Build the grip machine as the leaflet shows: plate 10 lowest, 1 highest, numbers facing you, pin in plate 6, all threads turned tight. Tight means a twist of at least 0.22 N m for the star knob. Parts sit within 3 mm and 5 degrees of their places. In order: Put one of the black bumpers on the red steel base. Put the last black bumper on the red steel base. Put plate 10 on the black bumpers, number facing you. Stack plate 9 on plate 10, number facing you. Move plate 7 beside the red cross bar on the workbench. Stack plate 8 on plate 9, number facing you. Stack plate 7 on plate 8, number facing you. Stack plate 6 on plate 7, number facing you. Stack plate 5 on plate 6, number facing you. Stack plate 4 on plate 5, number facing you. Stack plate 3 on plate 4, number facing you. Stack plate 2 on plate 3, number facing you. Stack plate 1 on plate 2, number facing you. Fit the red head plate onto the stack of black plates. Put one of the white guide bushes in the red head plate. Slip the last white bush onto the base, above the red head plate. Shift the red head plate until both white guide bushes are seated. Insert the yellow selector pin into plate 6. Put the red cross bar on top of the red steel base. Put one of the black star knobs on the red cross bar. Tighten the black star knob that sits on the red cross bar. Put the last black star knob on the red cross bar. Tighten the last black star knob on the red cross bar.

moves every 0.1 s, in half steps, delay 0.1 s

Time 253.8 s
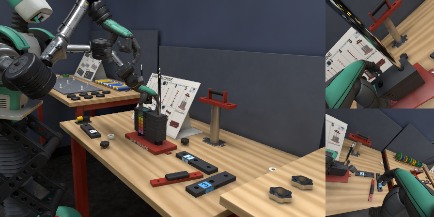C515 R465521493500600500599500510064t515507624i523587626m506587626r490540566l479539560e414529432 L486584551502600506417505445065t515493625i524413625m507414626r490460566l479461560e423519607

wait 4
L500500500
hold
hold
hold
L502488496
L503474490
L495458480
L482450471
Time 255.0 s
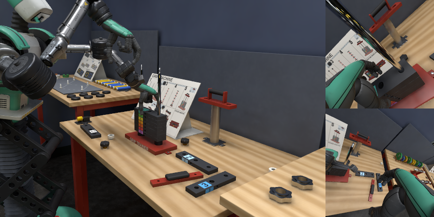C515 R465521493500600500599500510064t515507624i523587626m506587626r490540566l479539560e414529432 L487580550502600506417505445065t515493625i524413625m507414626r490460566l479461560e423517606

L464450460
L448458457e501476484
L430464470500508500500e496476508
L422468494498518500500e490476539
